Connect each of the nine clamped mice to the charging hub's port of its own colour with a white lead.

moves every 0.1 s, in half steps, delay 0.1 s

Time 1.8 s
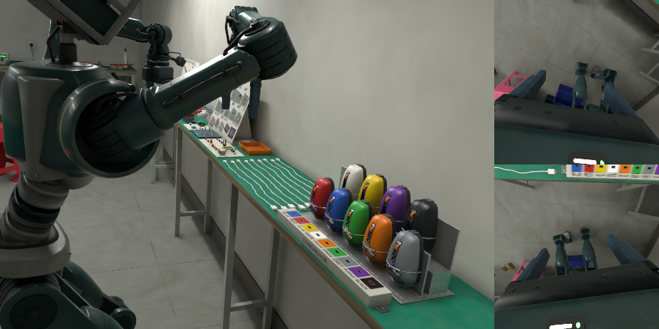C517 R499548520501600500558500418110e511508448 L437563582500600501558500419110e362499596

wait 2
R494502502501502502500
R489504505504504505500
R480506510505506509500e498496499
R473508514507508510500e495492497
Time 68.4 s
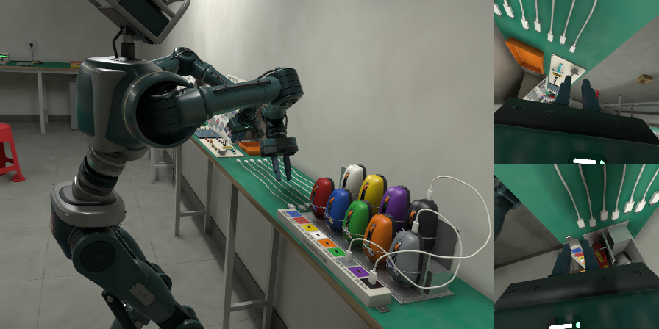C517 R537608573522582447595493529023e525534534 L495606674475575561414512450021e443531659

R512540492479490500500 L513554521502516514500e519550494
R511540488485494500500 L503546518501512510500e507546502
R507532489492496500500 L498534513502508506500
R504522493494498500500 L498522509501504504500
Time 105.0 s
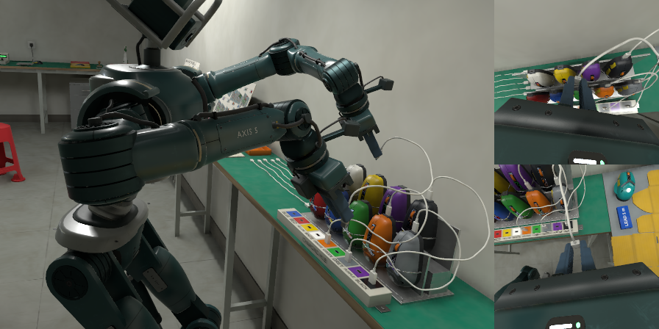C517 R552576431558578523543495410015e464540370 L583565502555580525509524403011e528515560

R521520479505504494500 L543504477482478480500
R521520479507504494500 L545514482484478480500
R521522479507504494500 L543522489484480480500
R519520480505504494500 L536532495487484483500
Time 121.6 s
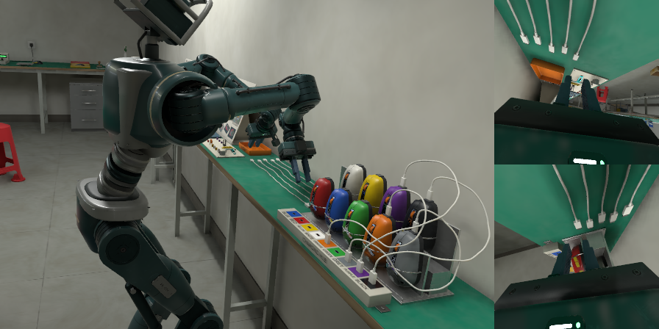C517 R553611579524576440595496532023e539537543 L512612682474573564409505458021e462535668

R507542489488494502500 L500540515502508508500
R505532490494496500500 L497528509502506506500
R502520493496498499500 L497518505e497520505
R501510496 L499510502e497516505
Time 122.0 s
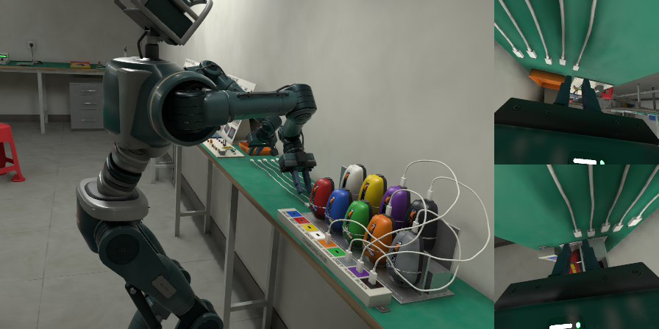C517 R555618577526571435593500536023e538544547 L512620685474571566407500463021e464541667

Le499506502
hold
hold
hold
hold
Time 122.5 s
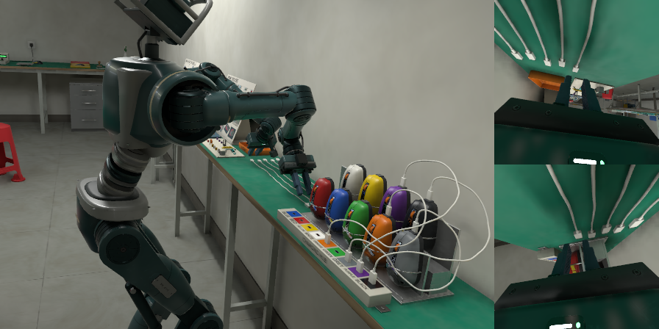C517 R555619576526571434593500536023e538544547 L512620685474571566407500463021e464543668

R502500499
hold
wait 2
R503502495 L499504504
R504506493 L500508508500502500500
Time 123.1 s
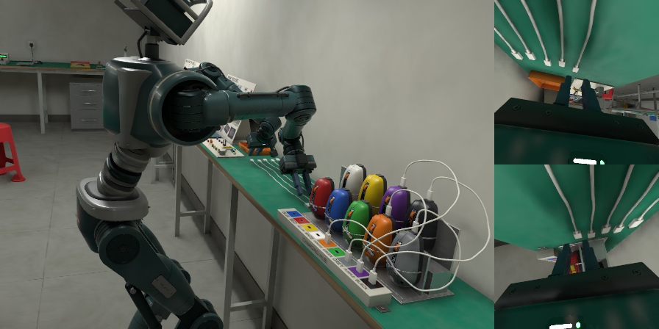C517 R555619576526571434593500536023e538545547 L512620685474571566407500463021e464543668

R507514488 L500514515
R510518485501500502500 L499520517
R509520483 L496522516
R507518488 L497520511500502500500
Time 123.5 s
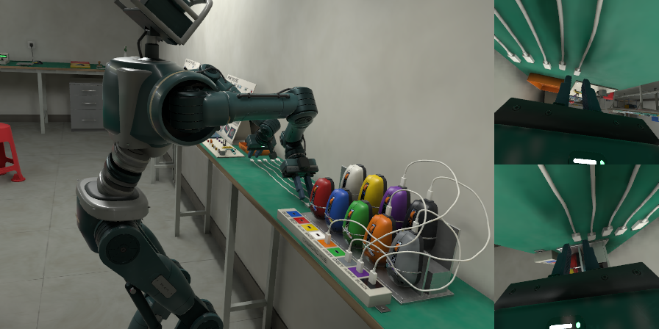C517 R557622574525571434593500536023e538546546 L511624688474571566407500464021e464544668

R502518493 L500518506
R501516496 L499518504e497520505
R501512498 L501512502e497520505
R501508498e497500505 L499508502e493516504
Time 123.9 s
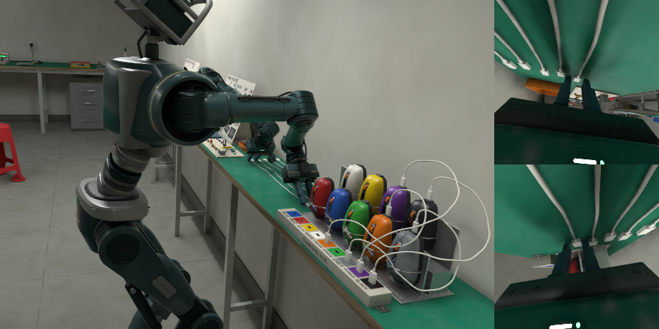C517 R558626572525571434593500536023e539548544 L511628689475571566406500465021e463547669

R500504500 Le497510503
hold
hold
R500504500500500500477 L498504501498500501479
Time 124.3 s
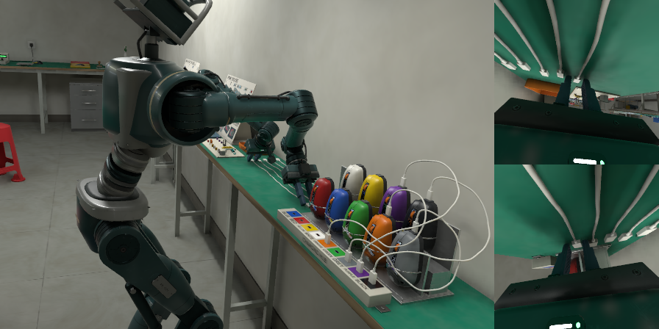C517 R558626572526571434593500536023e539548545 L511628689475570566406500465021e462549669

hold
L501504502500500500500
hold
hold
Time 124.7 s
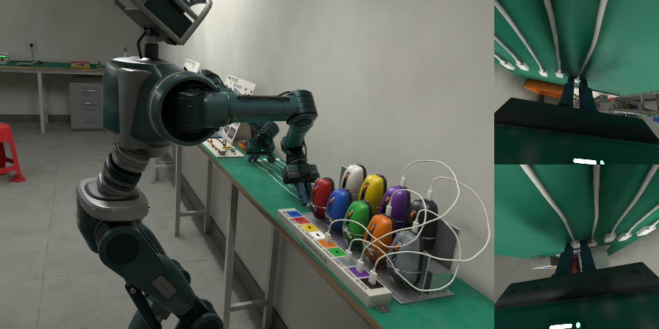C517 R558626572526571434593499536015e539548545 L511628689474571566407500464011e462549669

hold
R498496501 L502496499
R496488501501502502500 L501488498499500498500
R495472504504502501500 L500470494499498496500
R493458504506502500500 L498458488498494494500
R490448503510506499500 L498446480500490492500
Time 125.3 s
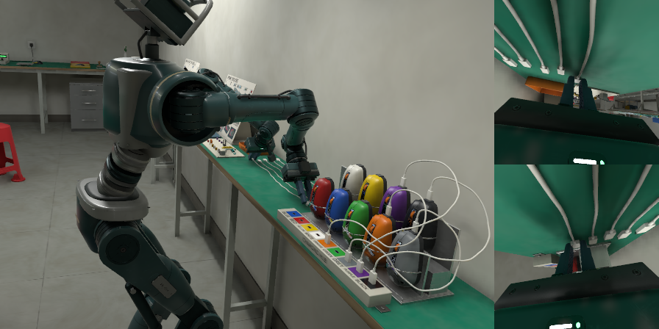C517 R557623572525572435594500535015e539546544 L511625689475571566407501464011e462548670

R489442499516510497500 L500440471498488488500
R488440493524512497500e512446450 L501436460497484482500
R486442488528514496500 L500436452495478476500
R485442484530516495500 L501436448496474474500
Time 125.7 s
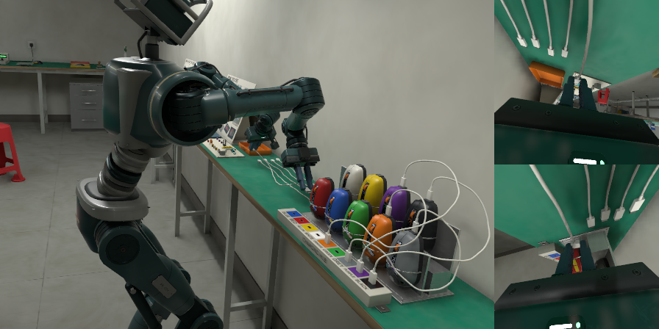C517 R555612572523579442595494530015e541537536 L511613683477574563411509456011e459541672

R484444482532516497500 L502436445496474474500e492466500
R485444484534516496500 L504436443496474472500e495466497
R485442484536518495500 L504436443496474472500e494462495
R485442484534518496500 L502438443496474472500e495454491
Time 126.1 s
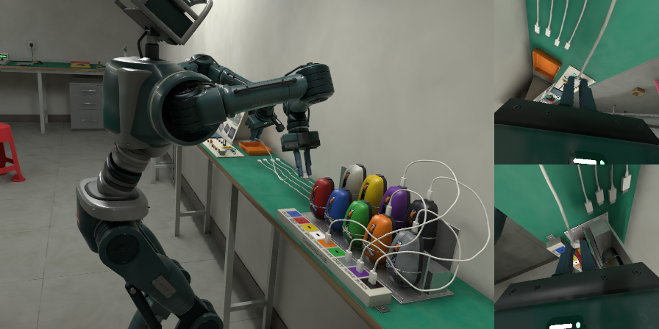C517 R552600569520590460598486517015e543527520 L512599672481580557423525440011e457534672

R485442484534516496500 L504436443496474472500e495452489
R487446485534516496500 L506438444496474472500e499452484
R492450486534518496500 L509444445496474472500e499450482
R497456488534518496500 L513452446496474472500e504456478
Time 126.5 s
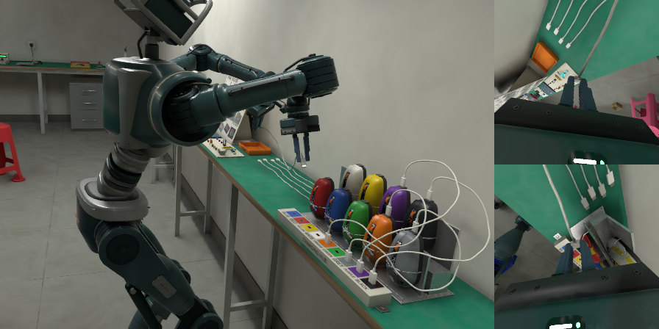C517 R549589566519596479598481503015e542522502 L513588662487584553440536429011e456525670

R499460490534516496500 L516456447495474470500
R501466489534516496500 L520462448495474470500
R503468491534516496500 L523464449496474472500
R503470491534516496500 L523466449496474472500
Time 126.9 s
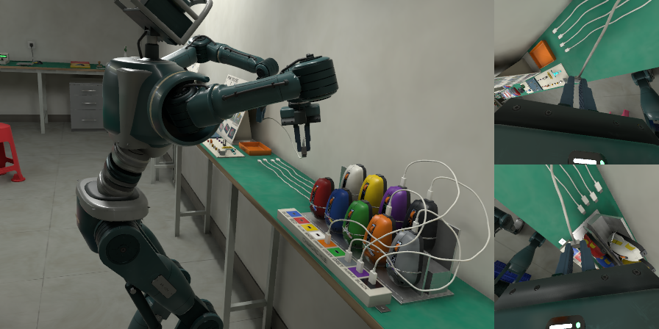C517 R548579563521598504597480484015e538523486 L516577649497587548466545417011e457518666

R503470491534518496500 L523466451496474472500
R504468493536518495500 L523466451495476470500
R506470492534516494500 L521466452496476472500
R506472492530514495500 L520468456496478474500
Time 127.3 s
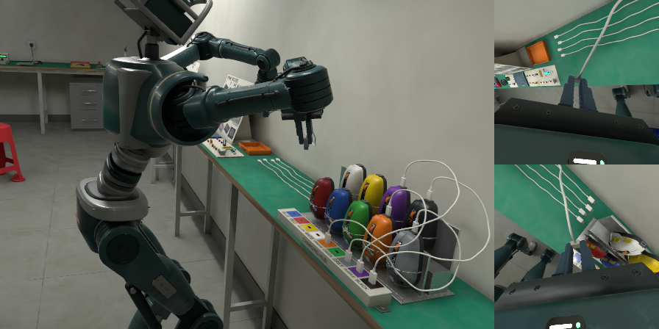C517 R549573561526593525593483467015e533527473 L521570639506588546491547412011e460515662

R504476493526512496500 L518472463498480478500e510480476
R503482495520510498500 L513482473497486484500e505482482
R501488496512506498500 L508488483499492490500
L504494493498496494500
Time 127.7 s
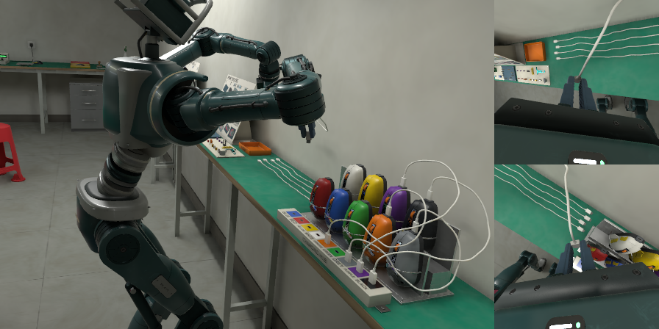C517 R550568560531586540589488456015e529531464 L525564631514588546511545411011e462511657

R500498500502500499500
hold
hold
hold
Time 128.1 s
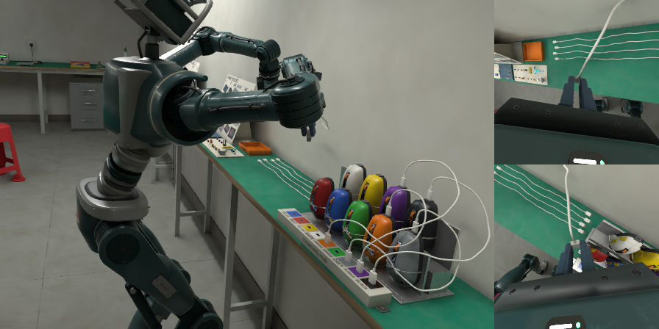C517 R550567559532585542589489455015e528532463 L525563630515588546514544411011e462511656

hold
B500499499
B500497494
B499492484
B498485472
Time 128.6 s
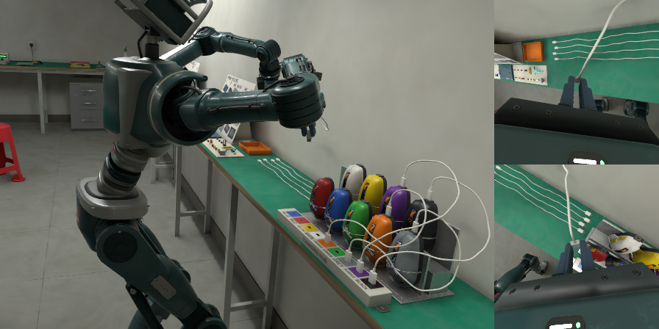C517 R550567558532585542588489455015e527532462 L526563629516588546513544411011e463511656

B498479461
B497474451
B497470443
B496466436
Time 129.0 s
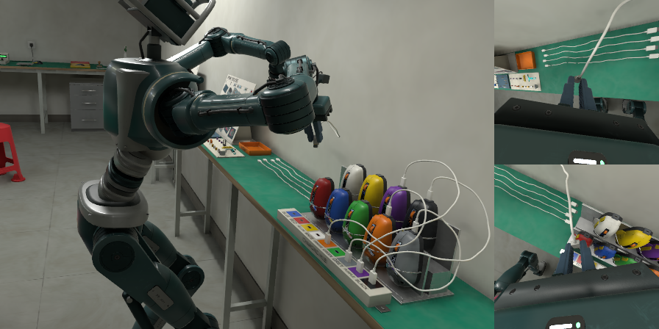C517 R553567539536585538583489446015e520532445 L536563612520588544504544410011e477511645

B495464432
L499500498 B495463430
B495464430
B495465432
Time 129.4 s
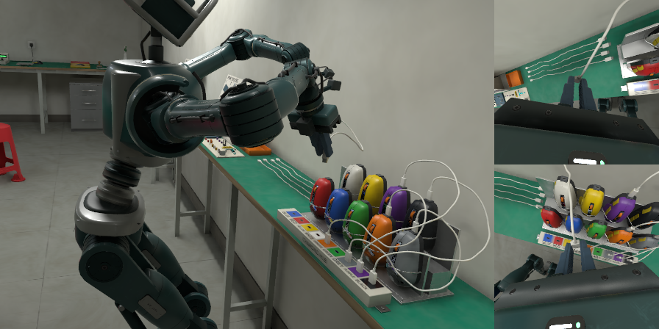C517 R553567501543585531571489431015e503532416 L551563576528588539487544411011e498511620

B495467437
B496470442
R500500500 B497474451
L501500502500500500500 B498479461
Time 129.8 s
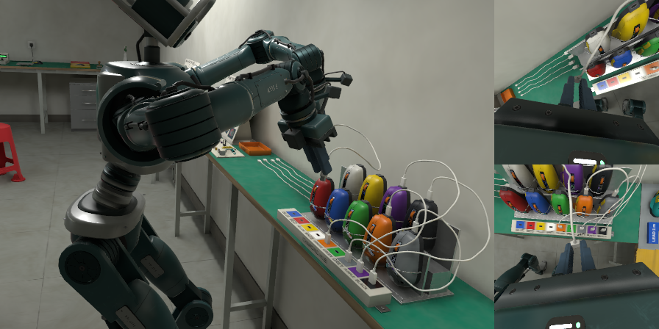C517 R545567466548585522557489419015e481532391 L557563540535587534470544415011e514511593

L501500502 B499485472
B499492483
hold
hold
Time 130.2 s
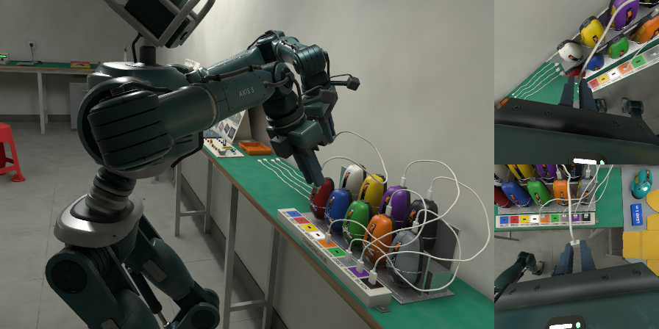C517 R540567450549585518550489414015e468532381 L558563523538587531463545418011e520511579

hold
hold
hold
hold
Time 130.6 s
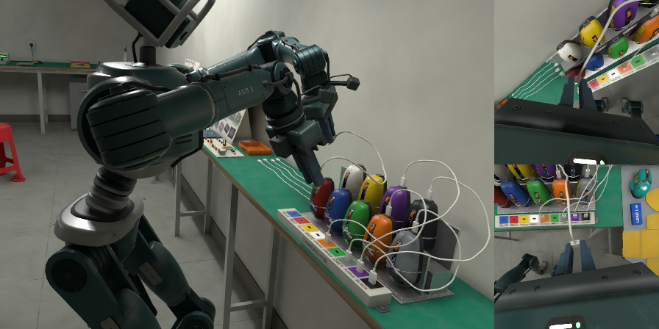C517 R540567450549585518550489414015e468532381 L558563523538587530463544418011e520511579

hold
R501502498 L503502497498498499500
R505506494502502499500 L506506492496494495500
R510510491503502497500 L510510485493488490500
R513514488505502496500 L514514477488486487500
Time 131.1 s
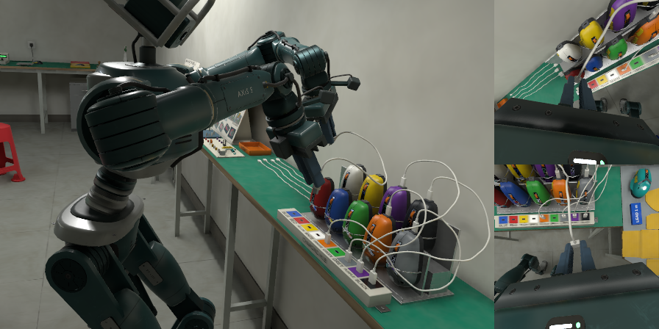C517 R540567450550585518549489414015e468532381 L559564522539587530465544417011e520511579

R516516485505504494500 L519518473485482484500
R518518482505504494500 L522520470484478482500
R518520482507504494500 L522522468484476480500
R519522480507504494500 L521522467481476479500
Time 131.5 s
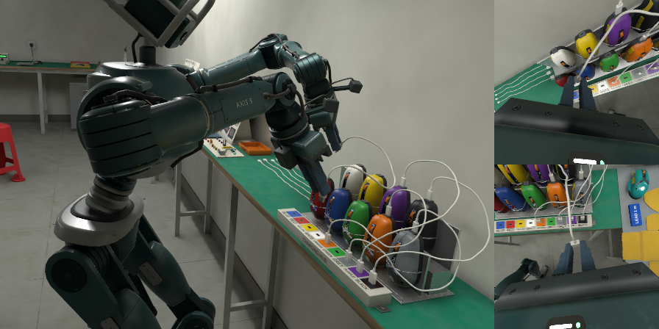C517 R543570447552583519547490412015e466535380 L562567518544586527478539411011e521513575

R519520480507504494500 L522520468481478479500
R519520480507504494500 L524520468482478480500
R518520482507504496500 L522520468482478480500
R520520482507506496500 L524522468482476480500
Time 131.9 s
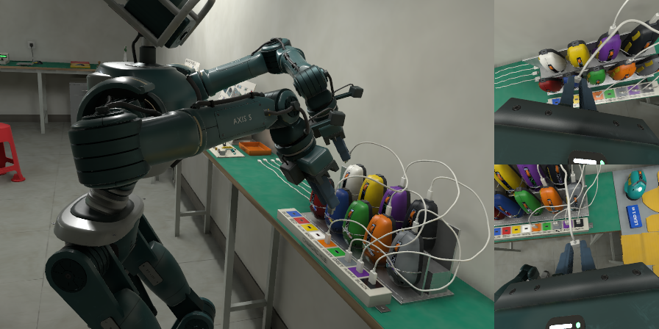C517 R547575443557579522544493411015e463539379 L567571510553581525502528404011e523516570

R520520482505506494500 L524520468482476480500
R519520480505504494500 L522522470484478480500
R517520480507504494500 L525528478484480480500e504514470
R517520480507504494500 L529534485484480482500
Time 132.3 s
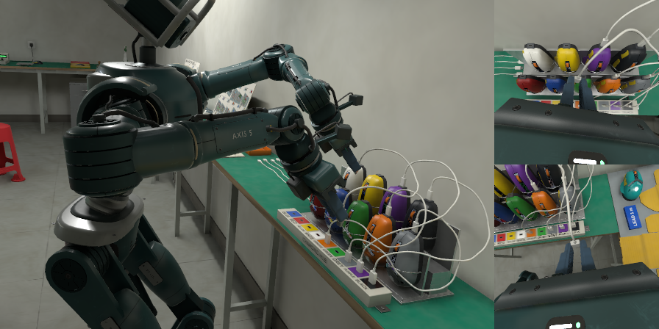C517 R551579439560577523541495409015e461541378 L572576504560576525522514403011e525520563

R518520482507504494500 L527540494487482485500
R520520482507504496500 L525542499490486488500
R518518482505504496500 L518538503493492492500
R514514483505504494500 L511530503
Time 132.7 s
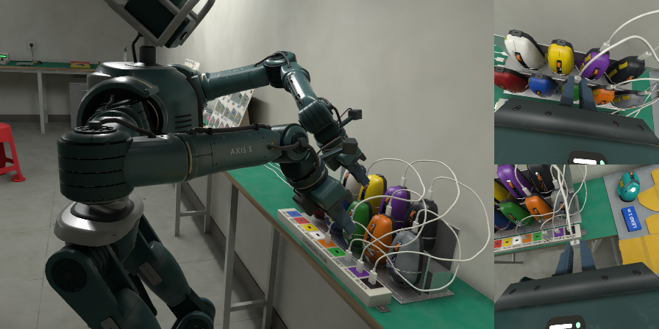C517 R555583435564573525538498408015e459543377 L577584502565572526535502406011e526524559

R510510491 L505520503
R507506494 L502512501
R503504497
hold
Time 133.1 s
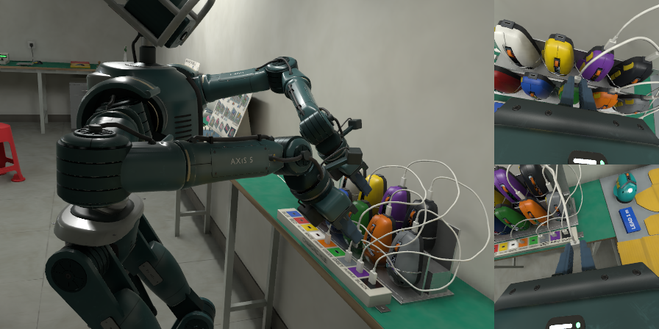C517 R558585432566571526537499407015e459544377 L579589502566571526536500407011e527527558

hold
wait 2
L500502500
L498504501
L498506501
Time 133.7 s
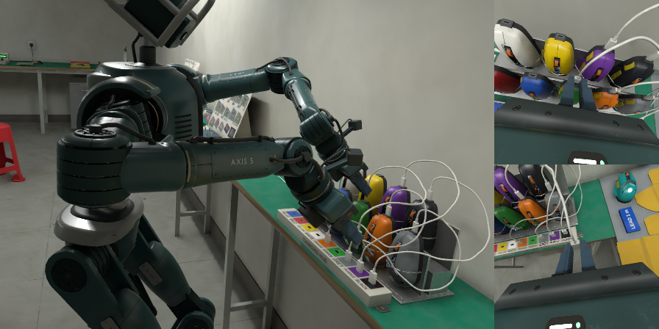C517 R558586432566571525537499407015e459544377 L579589502566571526536500407011e527528558

L498508501
L500512500500498500500
L499516498
L499516498
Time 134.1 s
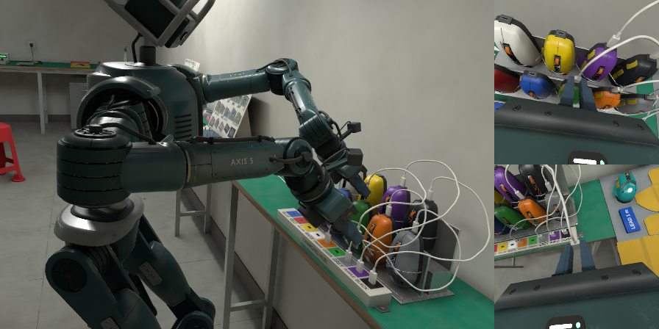C517 R558586432566571525537499407015e459544377 L579591502566571526537500407011e527529558

L498518501
L498522501
L498526501
L498528501
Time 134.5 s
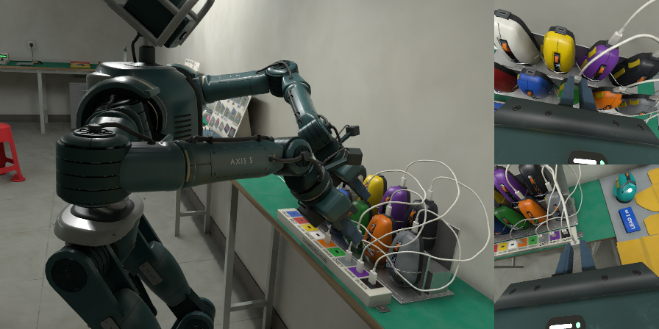C517 R557586432566571525537499407015e459544377 L579592502567569526537500407011e527530558

hold
L498514501
L500508500e499496502
L500502500e498492501
